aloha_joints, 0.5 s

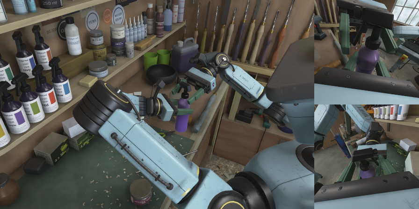R joints 74 3 -46 69 -67 79 -51, 454 131 316, -36 87 -35, 93 38 -1, 70. L joints -46 141 23 105 -137 -49 52, 453 110 261, 7 -96 -26, -100 -7 -2, 47. Torso joints 345. Camera -180 457 780, 76 -28 -58, -32 -95 3
[-0.796, 2.461, 0.406, 1.839, -2.387, -0.860, 0.909, 0.43, 1.289, 0.052, -0.807, 1.199, -1.171, 1.382, -0.891, 0.64, 0.345]

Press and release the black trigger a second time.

[-0.660, 2.295, 0.218, 1.904, -2.432, -0.837, 0.891, 0.34, 1.285, 0.191, -0.748, 1.284, -1.102, 1.466, -0.868, 0.64, 0.345]
